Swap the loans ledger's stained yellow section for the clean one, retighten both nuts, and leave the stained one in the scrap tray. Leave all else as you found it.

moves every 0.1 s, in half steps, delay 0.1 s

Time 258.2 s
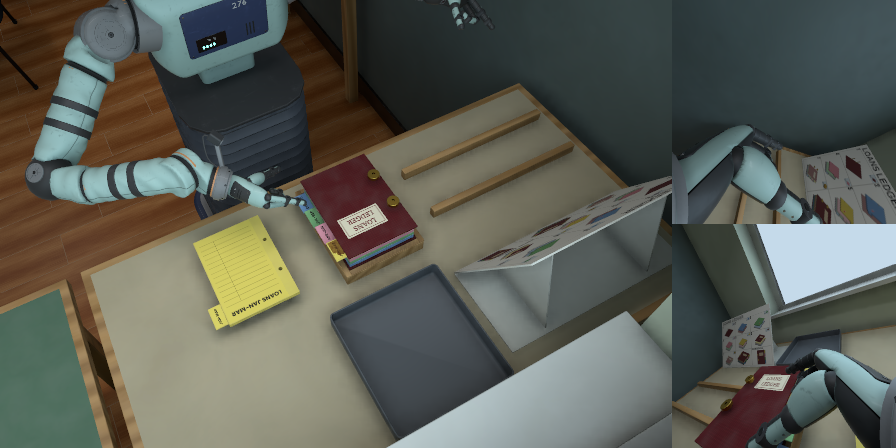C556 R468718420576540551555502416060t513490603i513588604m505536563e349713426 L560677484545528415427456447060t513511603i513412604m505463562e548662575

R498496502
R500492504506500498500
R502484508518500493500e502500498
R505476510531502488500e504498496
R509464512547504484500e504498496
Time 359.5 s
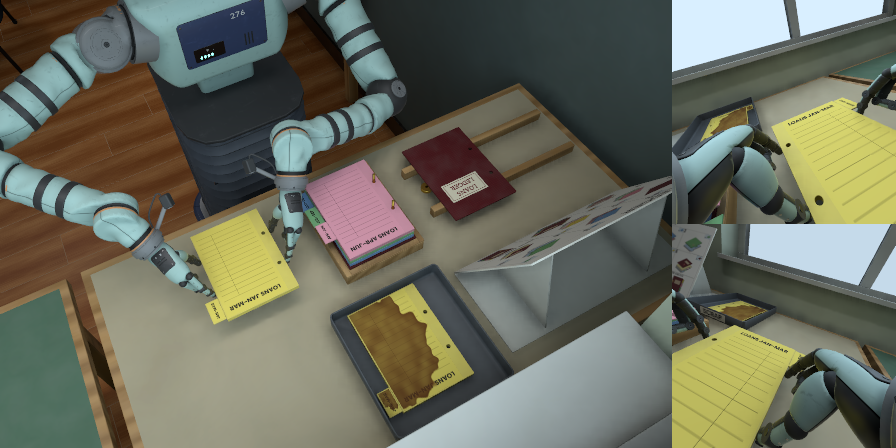C556 R426741384544587522545500411045t508500604i511580605m505537562e329686422 L460741402457587476451500587046t507500604i509419605m505463561e518722487

R523476517502500496500i502498500 L512472509
R543462526502500496500 L533458520500502500500
R562452537 L552448531502502498500
R576450546502500498500 L566450541
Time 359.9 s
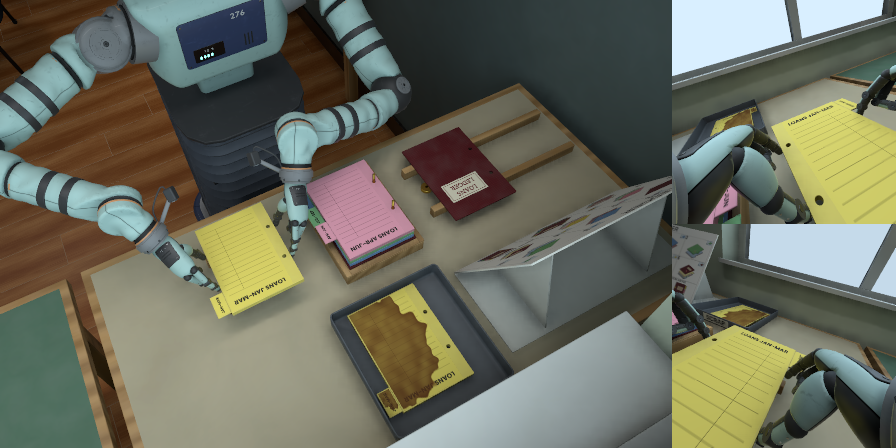C556 R432735387546586523544500410045t507500604i510579605m505537561e332687419 L466734406458588477452500588046t507500604i509419605m505463561e524719489

R587458552 L576458544
R591472553 L583472548
R595482555 L585484550
R595490555 L585490550
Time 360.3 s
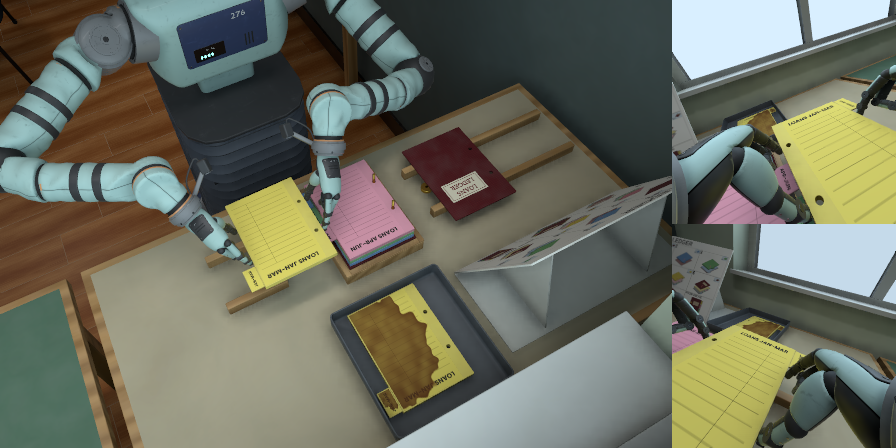C556 R450729397546586523544501410045t507500604i510580605m505537561e347693412 L484727416458588477452500588046t507500604i510419605m505463561e538716502

R595494557e599530475 L585494550
R595496555 L585498550
R591496553 L581498548
R581500548 L572502542
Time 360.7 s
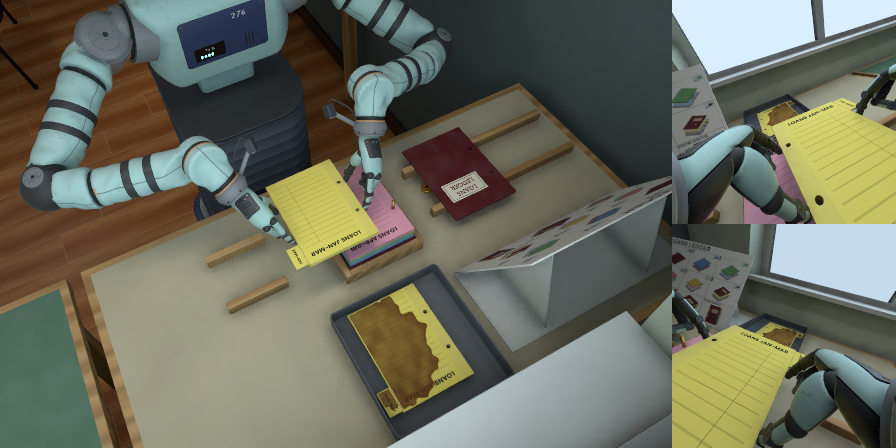C556 R470728408546586523544501410045t507500604i510579605m505537561e368699408 L504727426458588477452500588046t507500604i509419605m505463561e547711521

R566504541 L558504535
R546504530 L537504524
R527500521 L519502513
R513498511 L504498506
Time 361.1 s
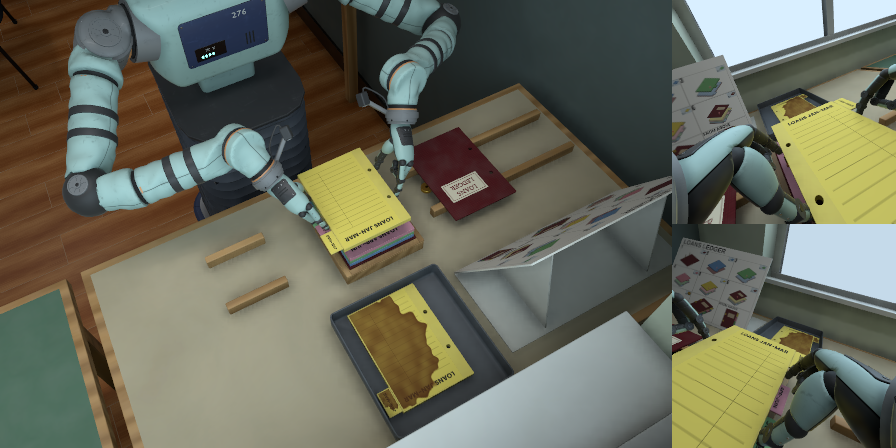C556 R482730415546586523544501410045t507500604i510579605m505537561e380703409 L517729433458588477452500588046t507500604i510419605m505463561e550709532

hold
R502496506
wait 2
R502496504 L492496498500500502500
hold
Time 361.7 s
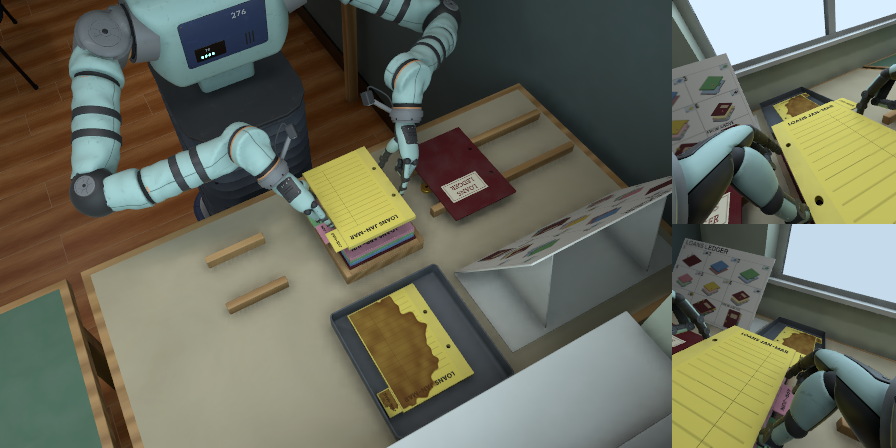C556 R483730415546586523544501410045t507500604i510580605m505537561e381703409 L518729434458588477452500588046t507500604i509419605m505463561e550708532

R500498502502498500500 L490498499
R500500502 L490502499500500504500
R500504504 L492506498
R500508504 L492508498
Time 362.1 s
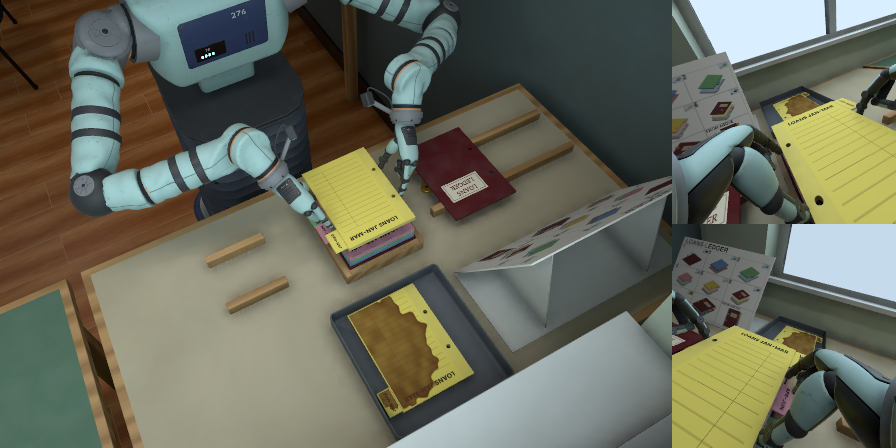C556 R483731415545586524545502411045t507500604i510580605m505537561e380703409 L517730433457588478451498587046t507500604i510419605m505463561e550709532

R502512504 L492512500
R502516506 L492516500500502500500
R502518506 L492518500
R500516504 L492516500
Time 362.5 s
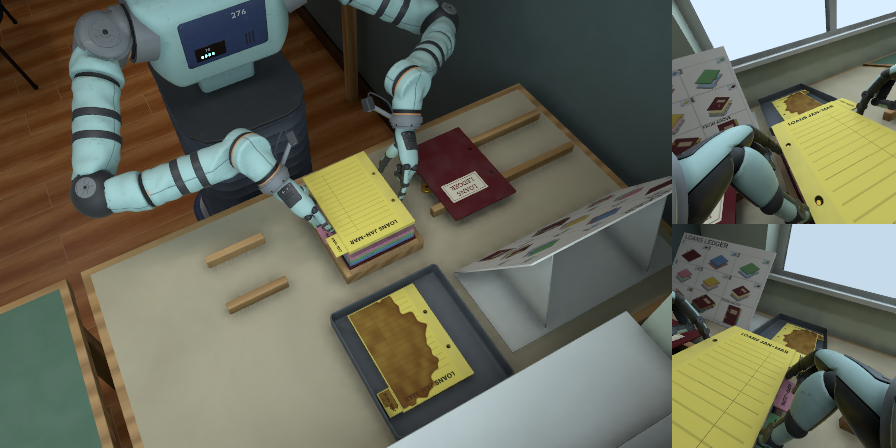C556 R483735415545586524545502411045t507500604i510579605m505537561e380706410 L517734433457588478452498588046t507500604i509419605m505463561e549711533

R500514504 L492512500
R502508504 L492508498
R502502506 L492504498
hold
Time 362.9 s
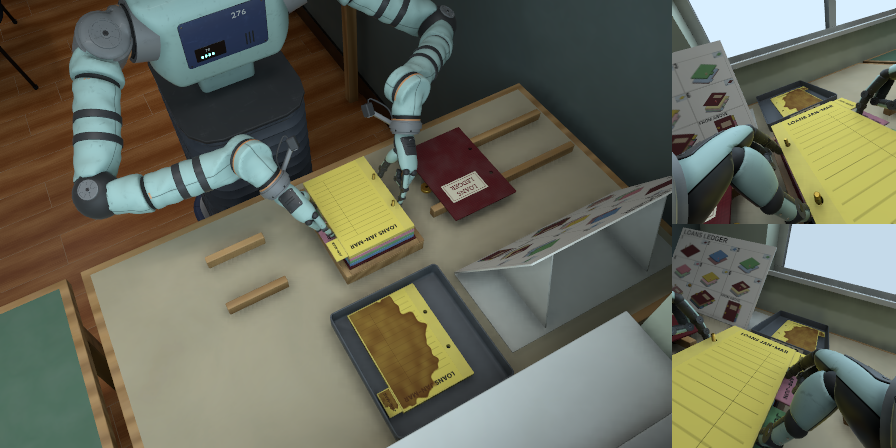C556 R483738415546586524545501411045t507500604i510579605m505537561e379707411 L517737433457588478452498588046t507500604i509419605m505463561e548713533

hold
R500500504 L494496500
R496498502t506499501i503500501 L498496502t505501501
R492494500t505498501i502501501m500500501 L504490506t505503500i503500500m500500501
R490486499t504496500i501503500 L512482509t504503500i502499500m500500502
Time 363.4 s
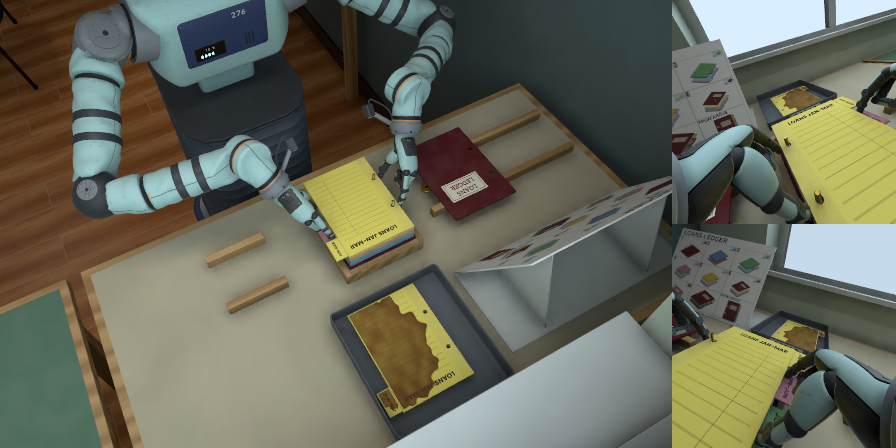C556 R483738415546586524545501411045t509500605i512580605m505537561e378707410 L518737434457588478452498588046t509500605i511419605m505463561e548712534

R498470502 L525470515t503503500
R516458509498500502500e527472489 L539462522498500500500
R541458522496500502500 L558462531496500502500
R564464535496500500500 L574470540
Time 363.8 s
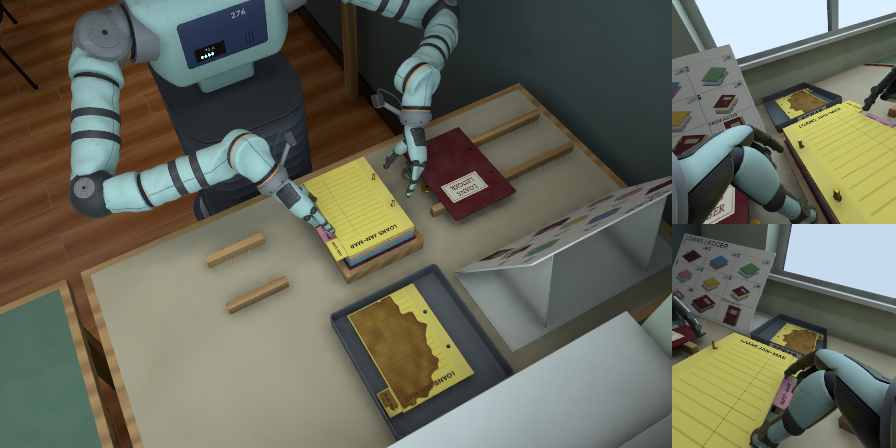C556 R485731416545586524545501411050t512496605i512582605m505537562e384703409 L525731437456587477452499588050t513504605i512418605m505463563e552705541

R576476542 L582480544498500500500
R580488544498500500500 L584490546
R582492546 L584494546e498478546
R584494546 L582496546e494488538
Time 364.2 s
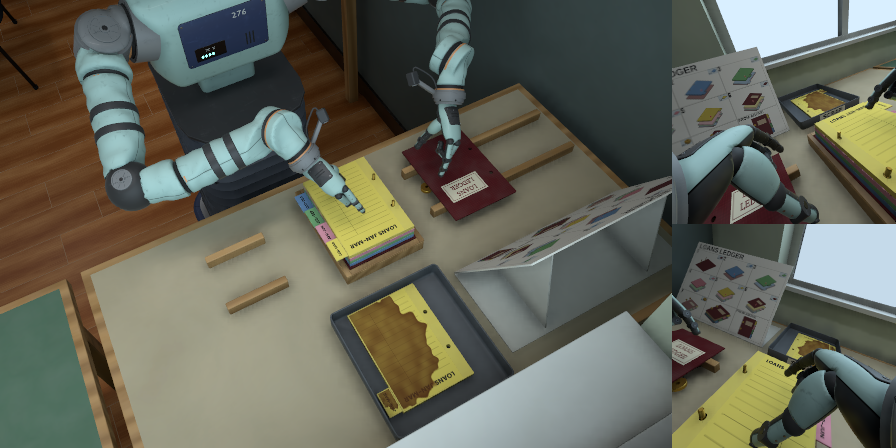C556 R503728425544587523545500411050t512496604i512582605m505537562e405702414 L544728447456586476452500588050t513504605i512418605m505463563e552697554

R584500546 L582500546
R580504546e582490546 L580506546
R578516544e577494548 L578518544
R574530540e569500557 L574528540
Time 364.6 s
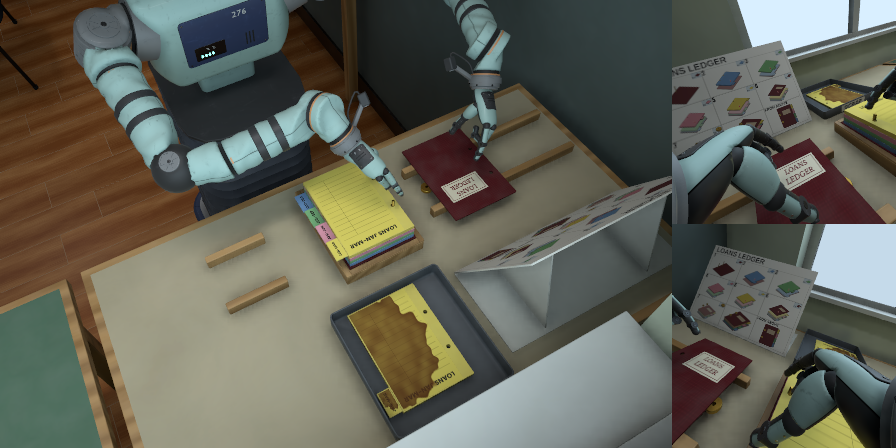C556 R522729435544587523545500411051t512496604i512582605m505537562e423700424 L563729457456586476452500588050t513504605i512418605m505463563e551696560

R562540535e557506555 L562540535
R547546528e545508550 L547546528
R529538517e530500533 L529540517
R512526507e517490515 L512526509
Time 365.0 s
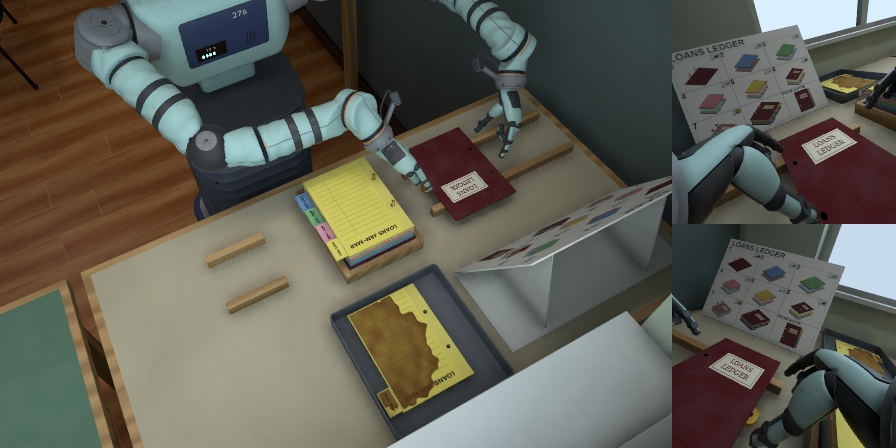C556 R535739442544587523545500411051t512496604i512582605m505537562e433700434 L576739464455586476452500588050t513504605i512418605m505463563e549703560

R502512502e508492508 L502510504
hold
R496496502
hold
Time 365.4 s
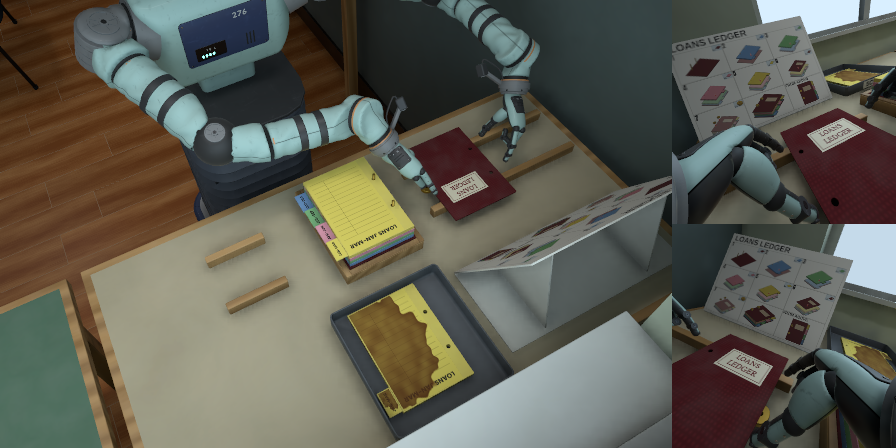C556 R536741443545587522545500411051t512496604i512582605m505537562e434699434 L577742465456586476452500588050t513504605i512418605m505463563e548704559

hold
hold
R496496500 L496496500
R494496498
hold
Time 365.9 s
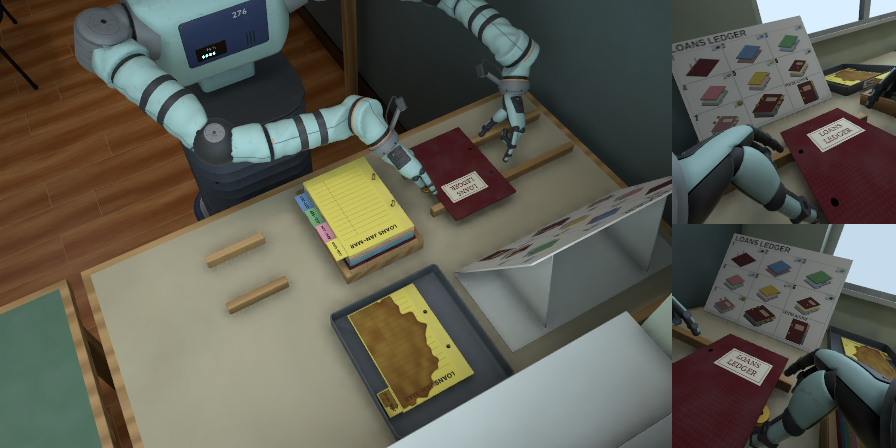C556 R536741443545587522545500411051t512496604i512582605m505537562e433699434 L577742465456587476452500588050t513504605i512418605m505463563e548704559

hold
hold
R496506502t500501500i500497500 L496504500t500499500i500502500
R498516502t500502500e506494504 L494514500m500500499
R498524502e508488504 L494520498500498500500t500499500i500503500m500500499
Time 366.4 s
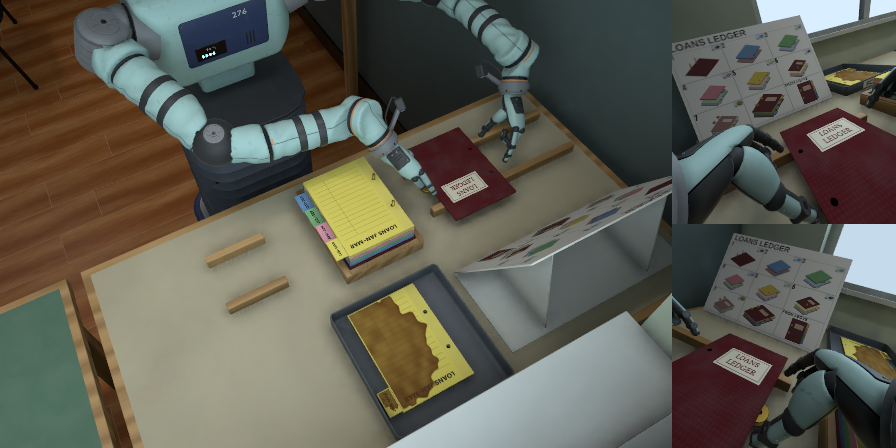C556 R536743443545587522545500411049t512497605i512581605m505537562e433699434 L577743465456587476452500588049t513503605i512419605m505463563e548705559

R498526502t500502500i500498500e510490505 L492524496t500499500
R502518504i500499500e512490509 L490516497i500502500
R504506504e513488511 L490504497m500500501
R506498506e513488513 L488498497t500498500i500499500
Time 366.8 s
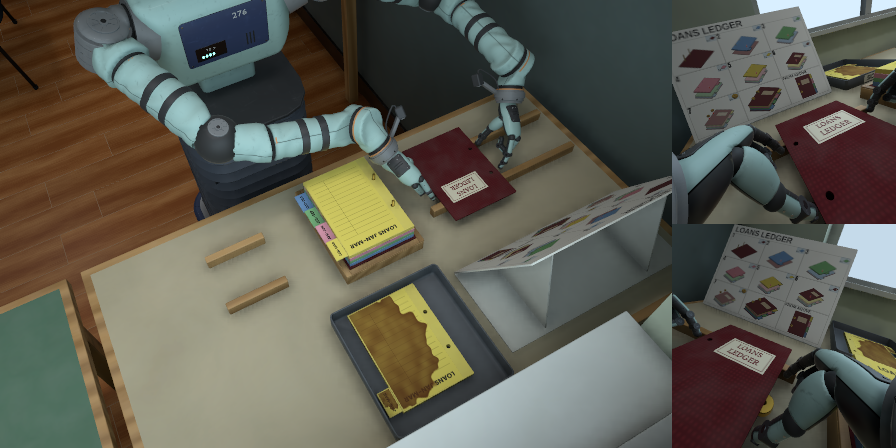C556 R537748443545587522545500411046t512499605i513579605m505537562e435697435 L576748464456586476451500587047t513502605i513422605m505463562e547707559

R506496506e515488513 L486496497i500499500
R504496506e512488509 L490498497
R502494506502498500500t503501500e510488507 L492496496t503500500
R502488504i502500501e508484506 L492490496t503499500i502500501
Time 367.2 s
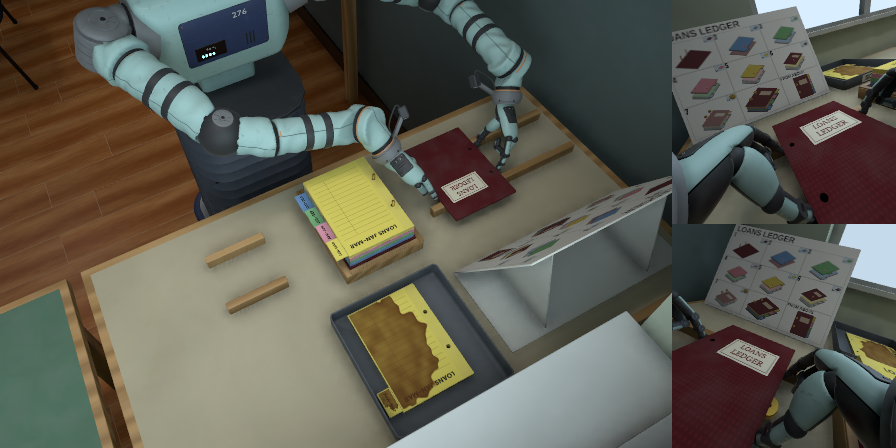C556 R538748444545587522545500411046t508499604i511579605m505537562e437694436 L575748463456587476451500587047t509502604i511421605m505463563e547707559

R500480504e508478502 L492480498498500500500t504499500
R498472506500500500500t505501500e508472500 L492472500
R498468506i503499501e508476500 L492470500t505499500
R500472506t506500501e504484502 L494474498t505498500i503500500
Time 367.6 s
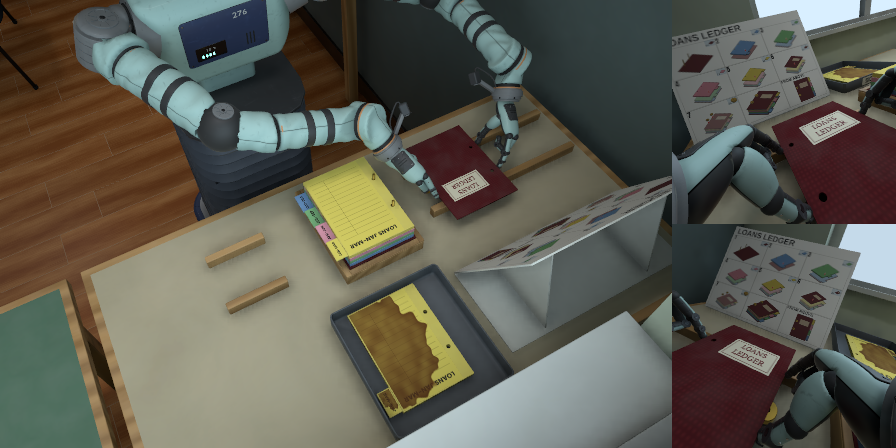C556 R538744444544587522545500411045t508501604i511580605m505537562e438688435 L574744463457587475451500587046t508501604i510420605m505463563e548704560

R500480504t507501501i504498501 L494480498t506498500i504500500
Rt507500501 Lt506498501
Rt508499500i505498500 L492494498t507498501i505502501
Lt507498501i505503501
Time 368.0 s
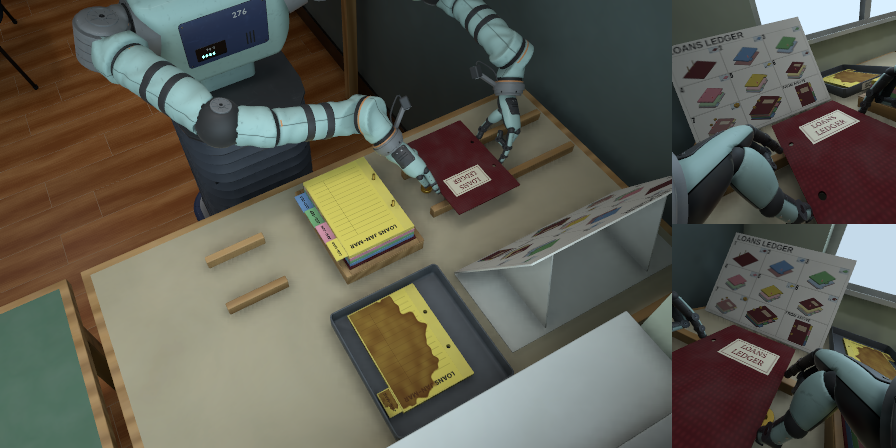C556 R538741443544587522545500411045t509501604i512580605m505537562e438687434 L575741463457587475451500587046t509500604i511419605m505463563e549703560

Rt506500501i502499501
R498494508t504501501i501498501 L490494499t507498501i505504501
R492486504502500498500m500500499 L484486495t508498501i505504501
R484476499 L475474489500502500500i505504501
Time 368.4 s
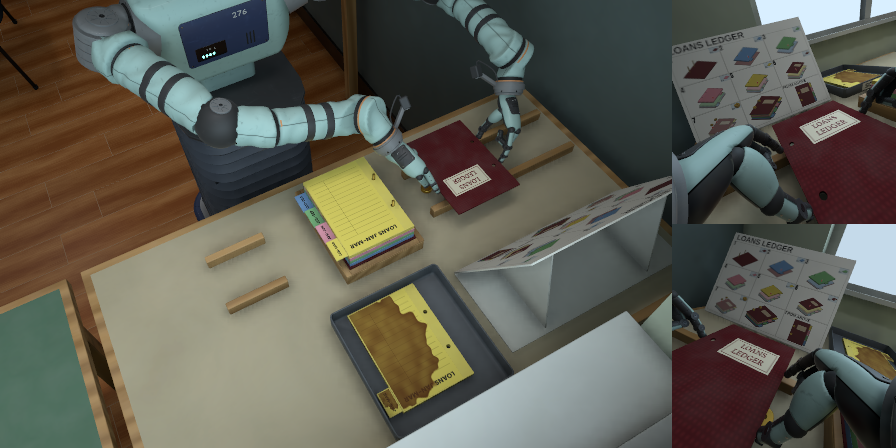C556 R538741443544587522545500411045t508501604i511580605m505537562e437686433 L574740463457587475451500587046t510501604i512420605m505463563e549702560

R465460490502500498500i502498500 L457458478t509498501
R445450481504500498500 L436448469500502500500i504504501
R430450472e445468441 L422448464500502500500i504504501
R422458466e437468443 L412456458500502500500t509498500
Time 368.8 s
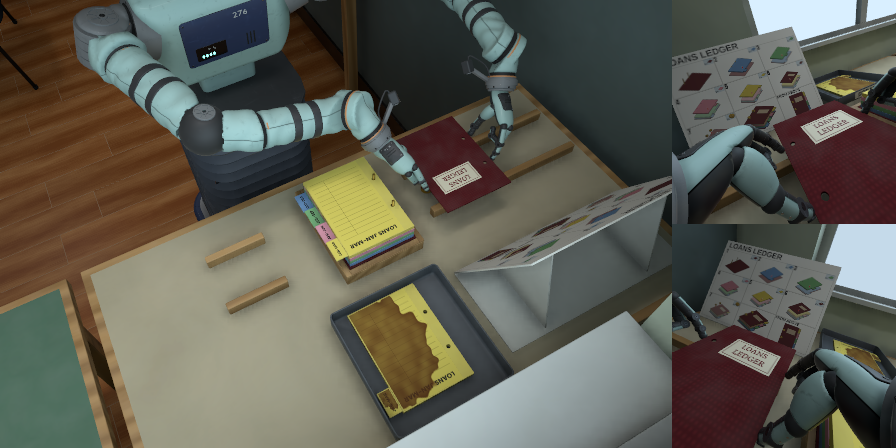C556 R528733439546586523544500410045t507501604i510580605m505537561e427680422 L565732458457587476451500587046t511501604i514421605m505463563e551696559

R416470464e429480446 L406470457t509498500
R414482462e421488450 L402482455t509497500
R412492460e418492456 L401490453i502504501e504526454
R412496460e414494464 L399494453e501534446
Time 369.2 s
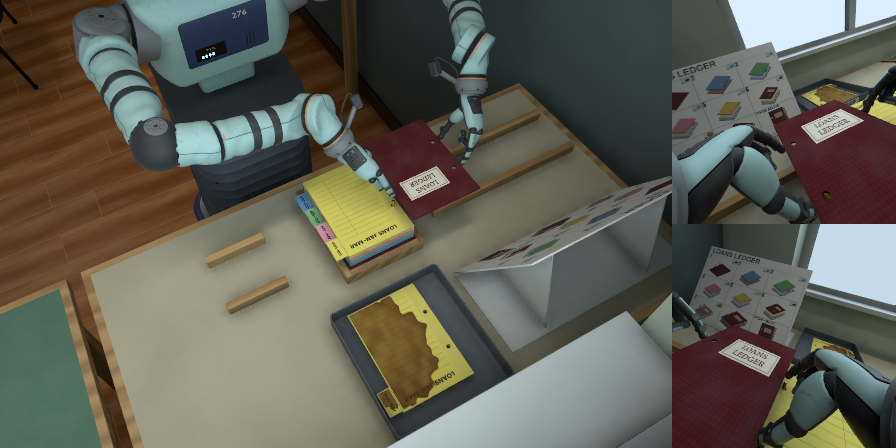C556 R509728429546586523544501410045t507501604i510580605m505537561e409676410 L546727449458588477452500588046t512502604i514421605m505463563e553696552

R412498462e414496470 L400498455t509496501e499536438
R416500464e417498476 L406498457e497540434
R426506468e425502484 L416504460t509495500i501503500
R441510473e437504491 L428508466
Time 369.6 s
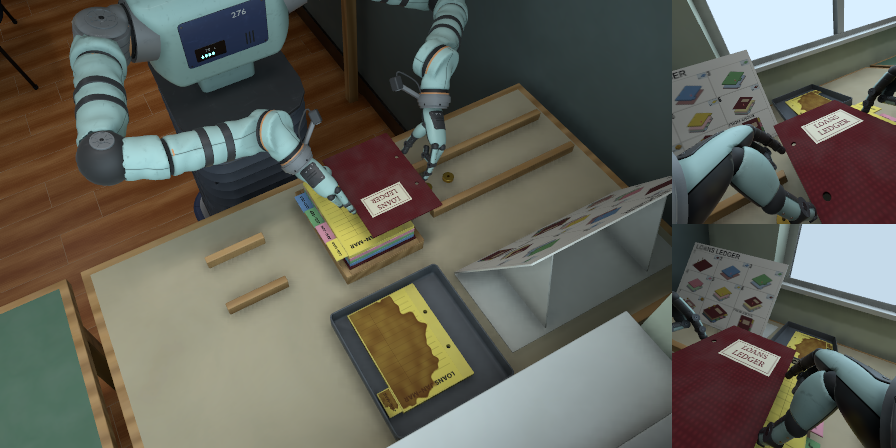C556 R490728420546586523544501410045t507501604i510580605m505537561e389676404 L527728439458588477452500588046t512502604i514422606m505463563e552703540

R461506484e460504496 L449506477i501502500
R478504493e478504497 L465504488t510494501
R490500501 Lt509494501
L490498497t509493501
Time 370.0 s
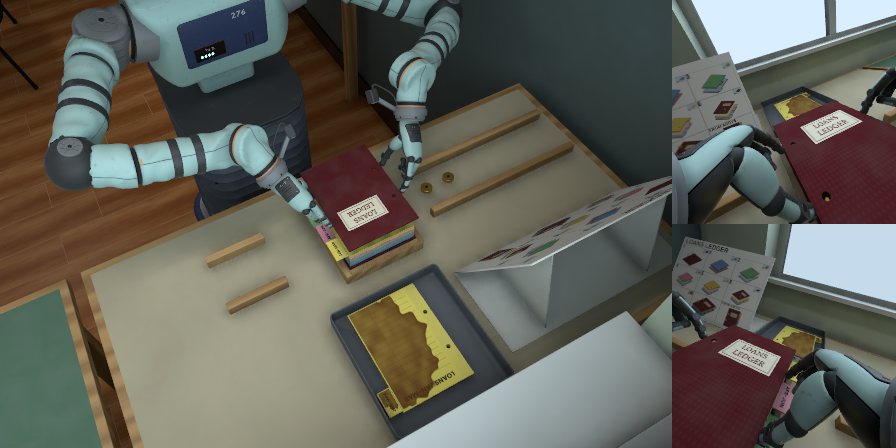C556 R482731415545586523544501410045t506501604i510580605m505537561e382676403 L519729435457588477452500588046t512501604i513421605m505463563e551707534

R502496506
Lt508493501
hold
L494498500
R504498508500500500500 L496500500498500502500
R506498508 L496502498t507494501i501502501
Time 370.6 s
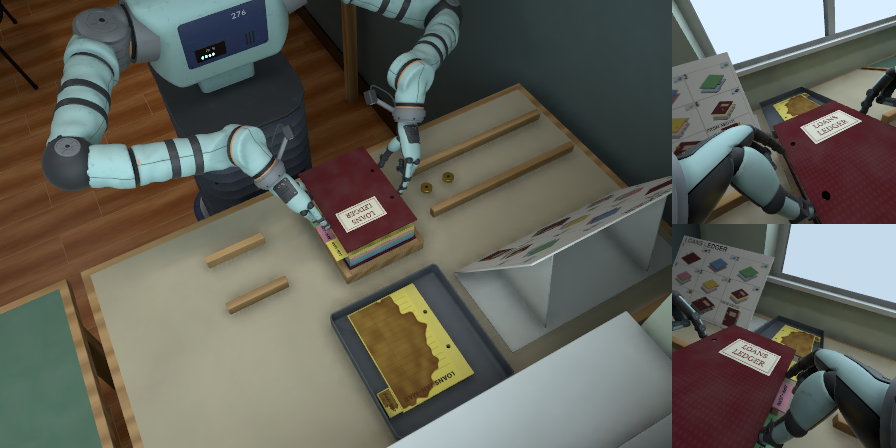C556 R482731415545586523544501410045t507501604i510581604m505537561e383676403 L519730435457587477453500588045t512500604i513421605m505463563e551707535

R506500508498500500500 L496504498t507494500
R504504508 L496506500
R504510506 L494510500
R502514506 L494514498t507494500i502502500
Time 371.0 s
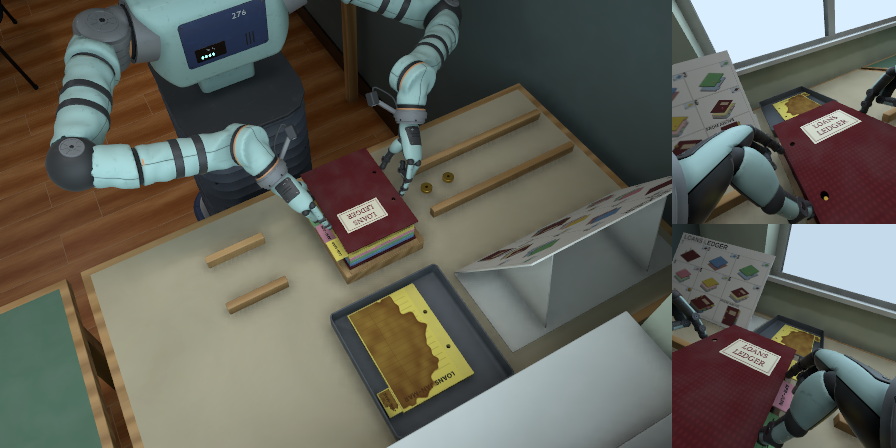C556 R482732416544587522544500410044t507501604i510581604m505537561e384677403 L519731435457587477453500588044t511499604i512421606m505463563e550708535

R502516506 L494518498500500502500
R502514506 L492516498
R502508506 L492510500
R502502506 Lt506495501
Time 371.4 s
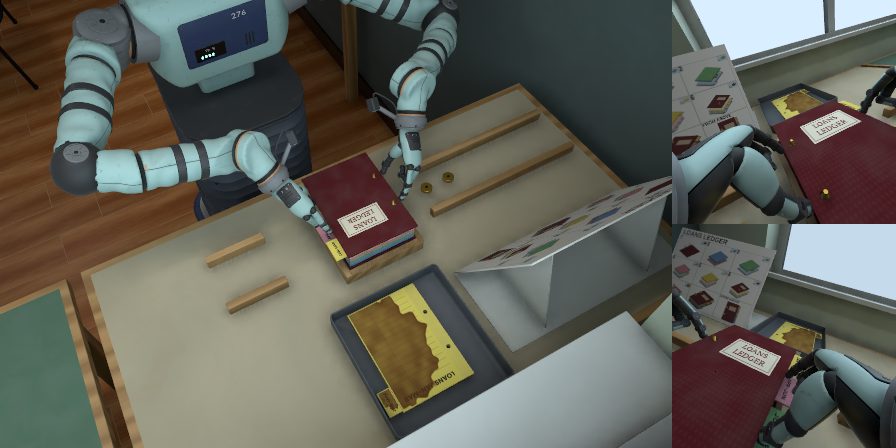C556 R482736416544587522544500410044t507501604i510581604m505537561e384680404 L519735435456587477453499588043t511498604i512421605m505463563e550710536

L494502498
hold
hold
R500500504 L496500500t506497501i502502501
R496498502t506498500i503498501 L500498502t506500501i502499501
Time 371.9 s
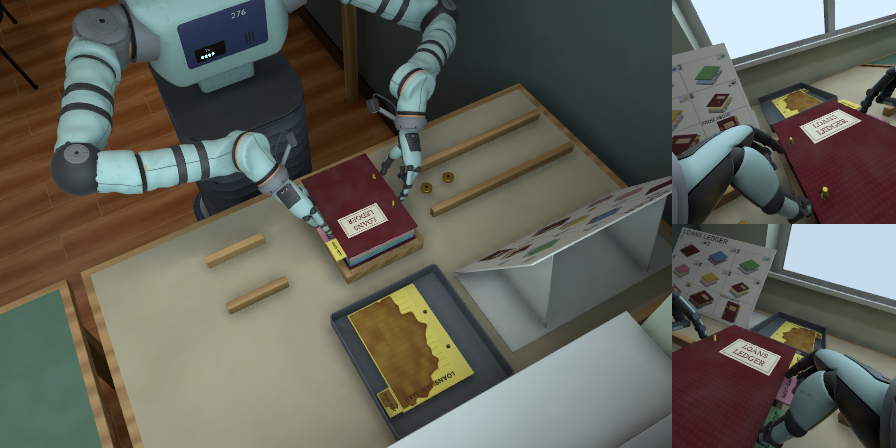C556 R482736416545587522544500410045t507501605i510581604m505537561e384680404 L519735435456587477453499588042t511497604i513421605m505463563e550710536

R490490499t505497500i502500501m500500501 L506490504t505501501
R488482499t504495500i502502501 L508482506t504502500i501498500
R490472499 L506474506t501503500i499498500
R494470500i500501500 L502470504t498505500
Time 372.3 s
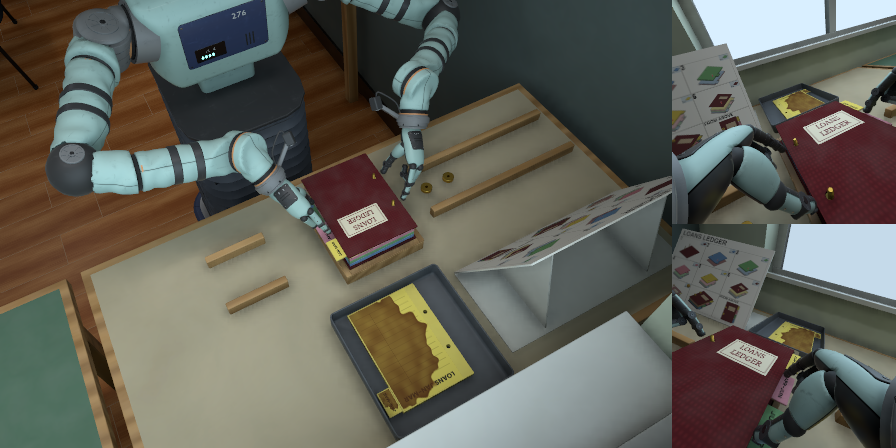C556 R481734415545587522544501410049t512498605i513582606m505537562e381678403 L521733436456587477453499588044t516498605i515419606m505463563e551708537

R496480500 L498478502t497504500i498499500
hold
hold
Lt499501499
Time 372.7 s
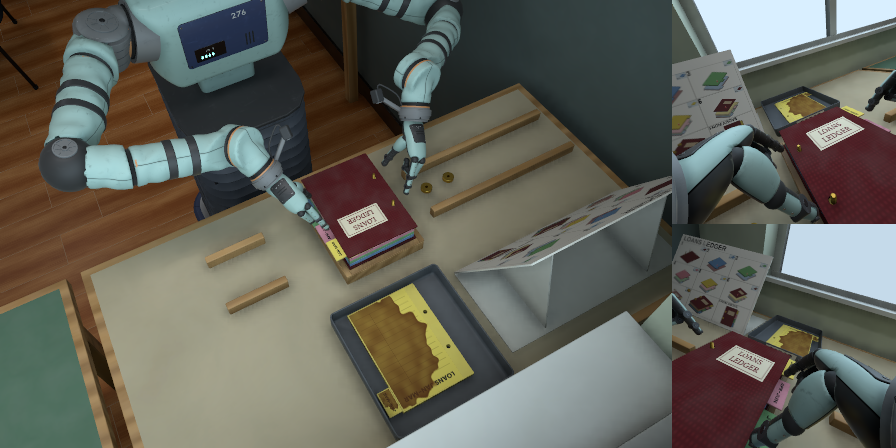C556 R480731415545587522544500410050t513496605i512582606m505537562e381676403 L521730436456587477453499588050t513503605i513417606m505463563e551706537

L500496502t499499499
R494494496 L504496504500506494500t500494500i500506500
R489490489 L508494508501514486500t500495500i500509499
R481484477500498500500e476480499 L517490511505524476500t500495500i500508499
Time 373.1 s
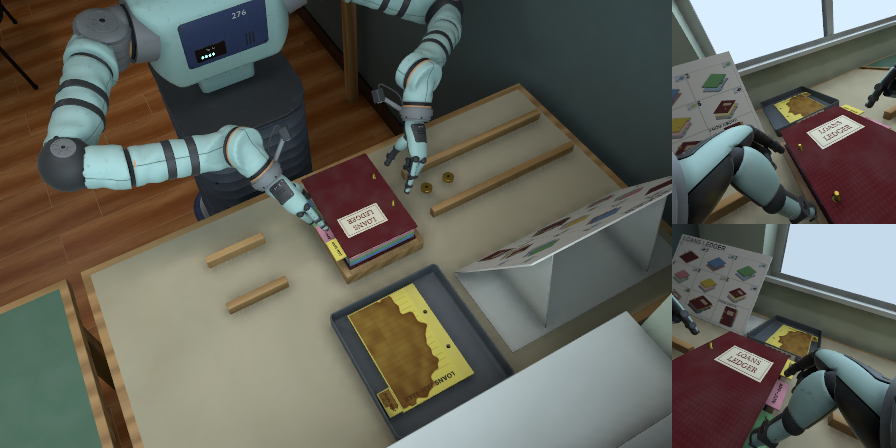C556 R479730413545587522544500410050t513496605i512582606m505537562e380676403 L523730437459589479457501590043t513499605i513424606m505463563e552705537

R474480469500496500500e466474500 L525488515508534466500t500496500i500501499
R472478465500496500500e464478502 L529490517510538461500t500496500i500502500
R472478467e470482504 L533500520508538462500t500496500i500505500m500500499
R479484477500498500500e480486503 L539522524508536464500t500486500i501516499m500500498
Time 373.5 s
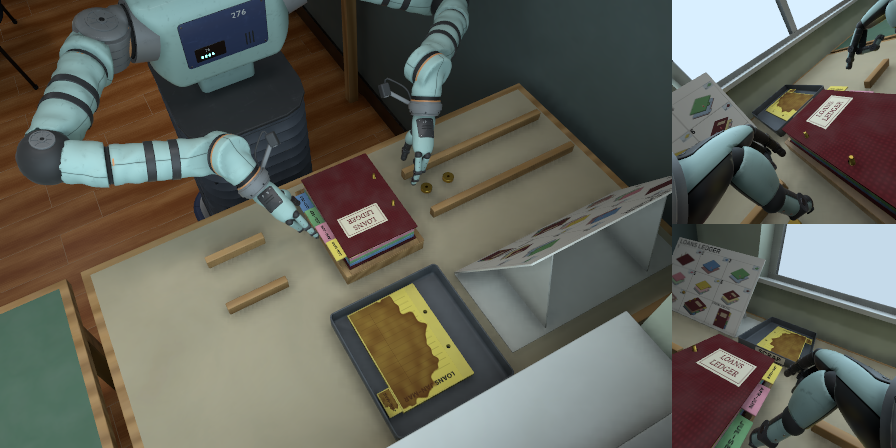C556 R474726406544587523546500411050t513496605i512582606m505537562e372670404 L530730441482598494485504599036t513494605i513428605m505463563e554697538

R489490487 L541546526506530470500t500499500i500502500m500500499
R496494494 L535560522505522480500i500495500m500500501
L525560515503514486500m500500501
L510544507
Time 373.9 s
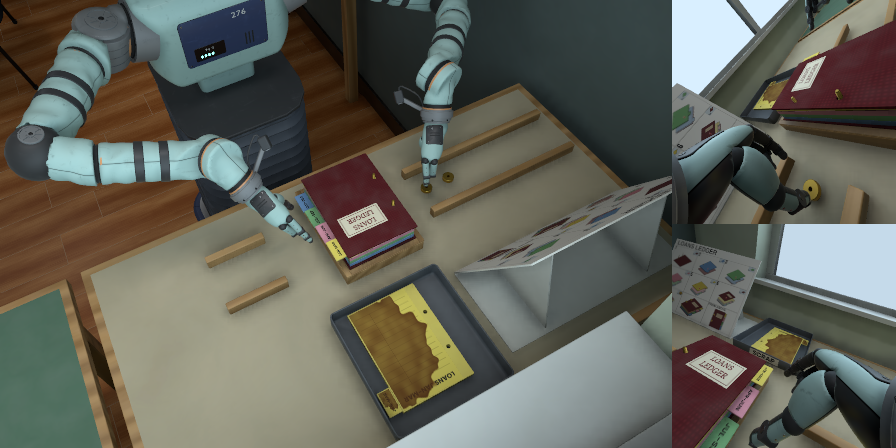C556 R473725404544587524547500412050t513496605i512582606m505537562e370669404 L539742445499600499503501600033t513492605i513429605m505463562e553700541

L500526504
L498510502
hold
hold
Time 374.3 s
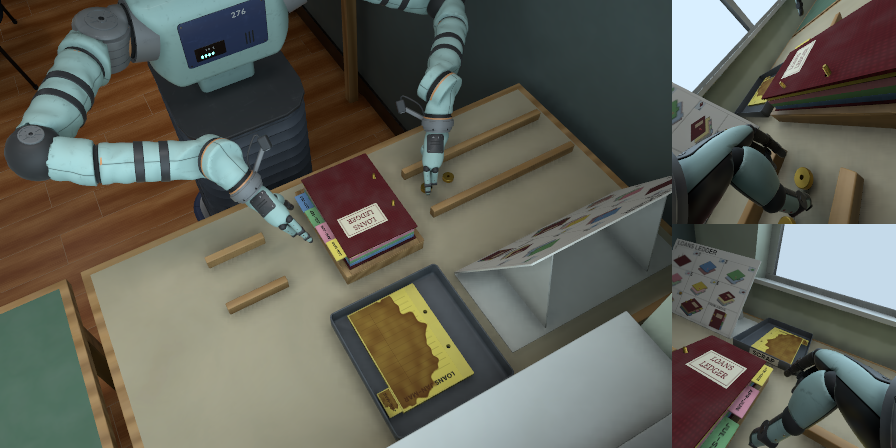C556 R473725404544587524547500412050t513496605i512582606m505537562e370669404 L539746445499600499503501600035t513493605i513428605m505463562e553702542

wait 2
L498502502t500495500i500505500
L498506502
L498510500t500495500i500505500
L498516500t500496500i500505500
L498520502502500498500t500496500i500505500
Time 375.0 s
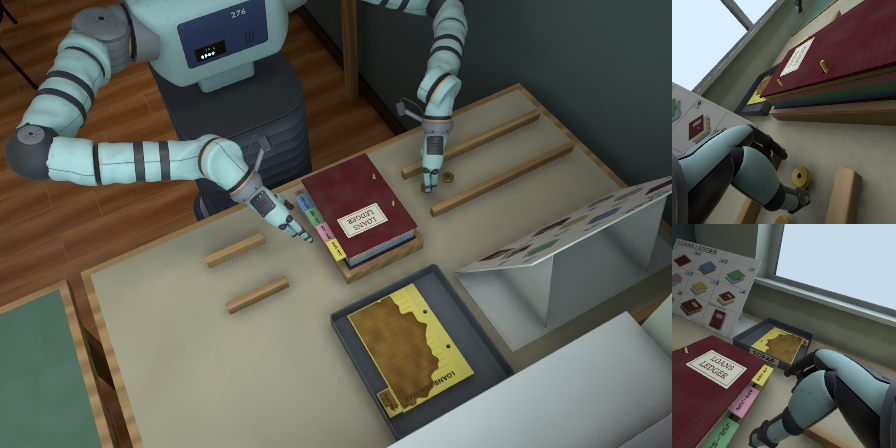C556 R473725404544587524547500412050t513496605i512582606m505537562e370669404 L539749445499600499503501600027t513488605i513433605m505463562e552704542

L498518502i500505500
L498512500t500496500i500505500
L498506500t500496500i500505500
L498502502t500496500i500505500
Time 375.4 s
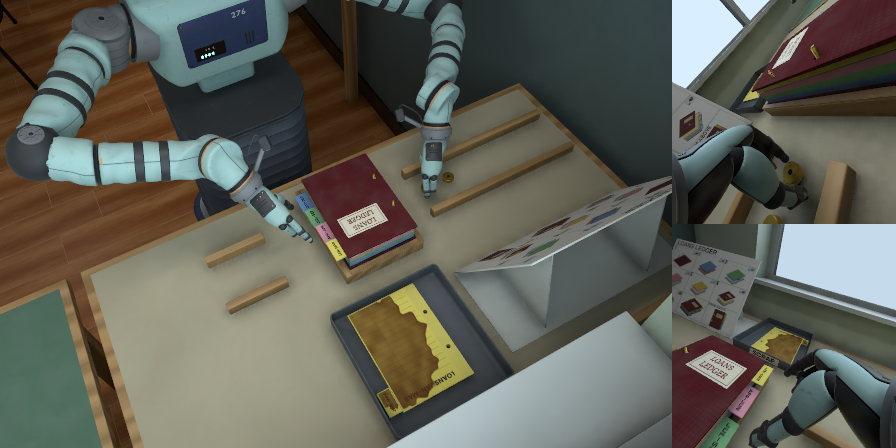C556 R473725404544587524547501412050t513496605i512582606m505537562e370669404 L539753445500600500503500600020t513484605i513439605m505463562e551706541

Lt500495500i500505500
Lt500495500i500505500
Lt500495500i500505500
Lt500499500i500501500
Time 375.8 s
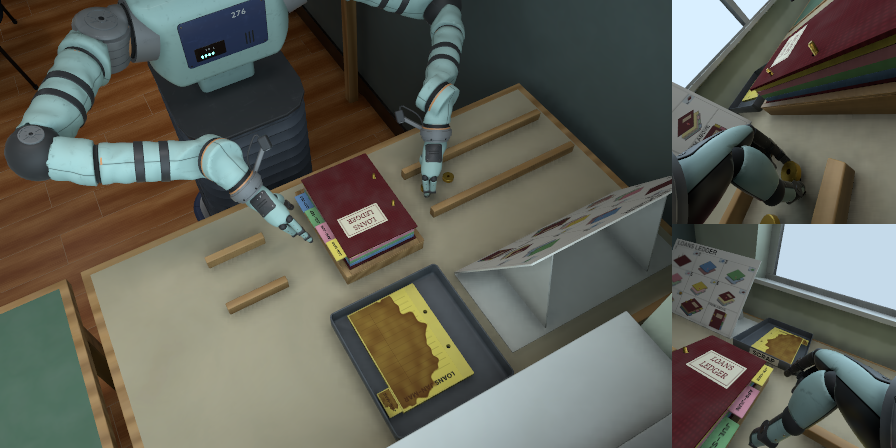C556 R473725404544587524547500412050t513496605i512582606m505537562e370669404 L539753445500600500503500600013t513480605i513444606m505463562e551706541

Lt500494498i501506498m500500499
Lt501489497i502511497m500500497
Lt501486496i502514496
L498492500m500500497
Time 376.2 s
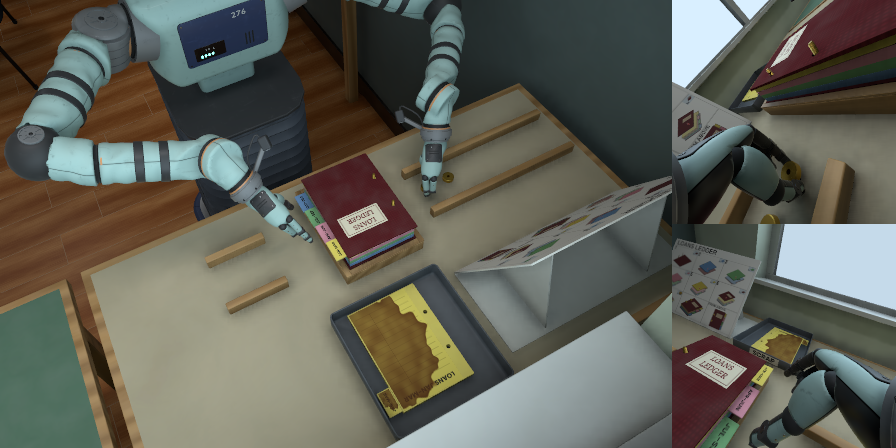C556 R473725404544587524547501412050t513496605i512582606m505537562e370669404 L539753445500600500503500600011t513478604i513445605m505463560e551706541

L498486500t501486497m500500497
L498478502
L498474502m500500497
L498482502
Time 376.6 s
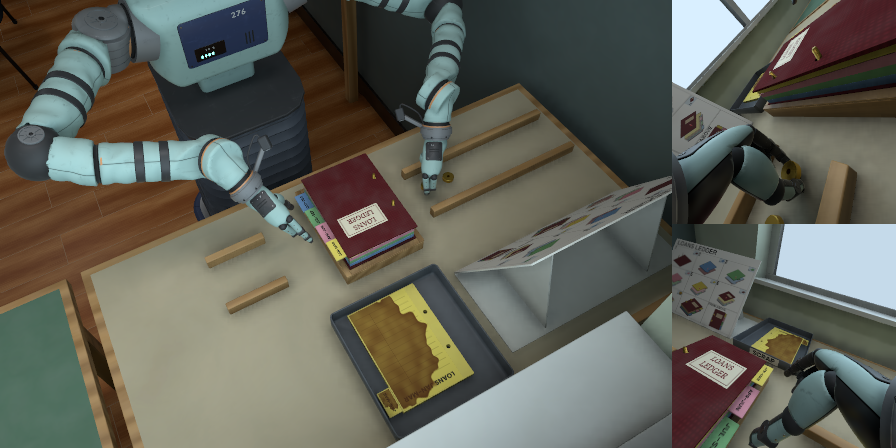C556 R473725404544587524547501412050t513496605i512582606m505537562e370669404 L539750446500600500503500600011t513478605i513445605m505463557e552704541

hold
Lt501487496m500500498
hold
L498494500
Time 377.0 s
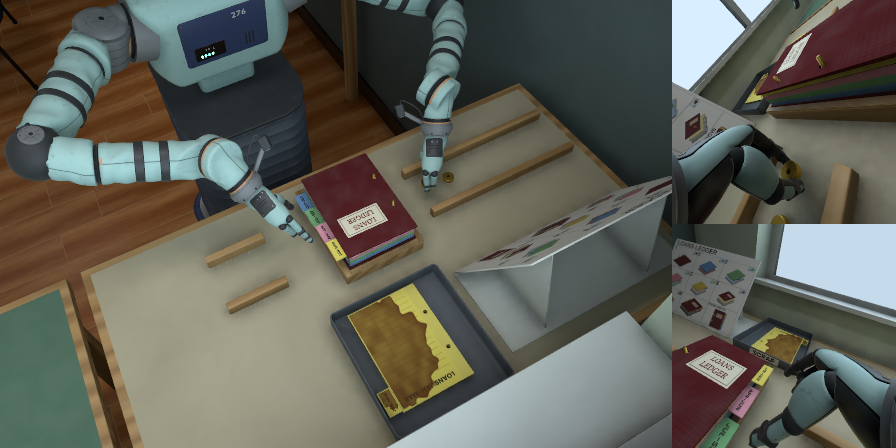C556 R473725404544587524547501412050t513496605i512582606m505537562e370669404 L539749446500600500503500600011t513478605i513445605m505463555e552703541

L496482498500496500500m500499498
L494468496500488500500
L490444493500478500500
L485424487500470500500e509482472
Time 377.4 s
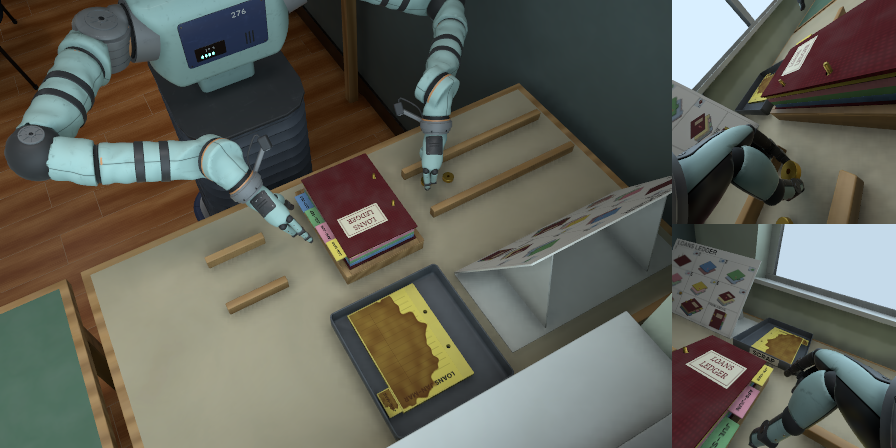C556 R473725404544587524547501412050t513496605i512582606m505537562e370669404 L538745445500600500497500600011t513478604i513445605m505462553e553700540

L477424475500466498500
L466432464500466500500
L456448454500468500500
L447466447500470500500
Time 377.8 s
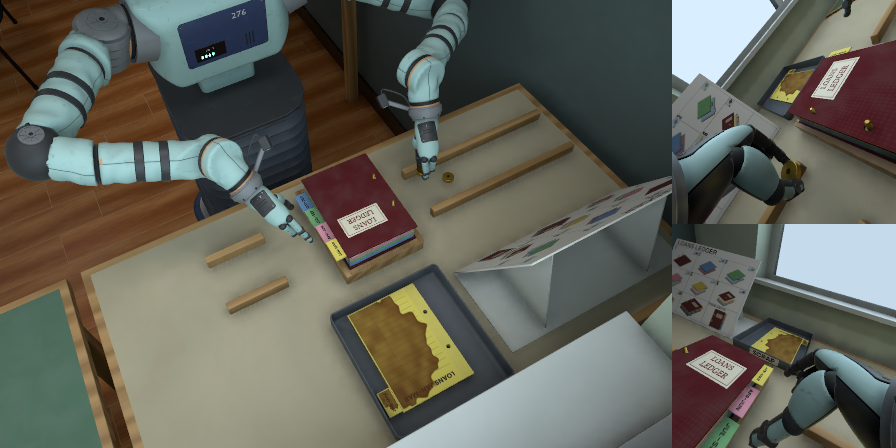C556 R473725404544587524547501412050t513496605i512582606m505537562e370669404 L533729438500600500471500596011t513478604i513445605m505462552e554698526

L445480443500476500500
L447492447500482498500
L460496460498488498500
L475498477498492500500
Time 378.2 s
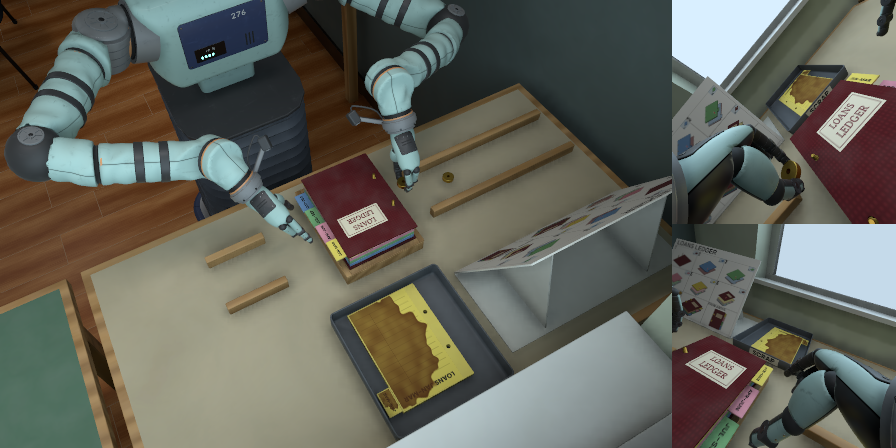C556 R472725404544587524547501412050t513496605i512582606m505537562e370669404 L522727426500600501456500590011t513478604i513445605m505462552e549699508

L488498493
L496496500
hold
hold
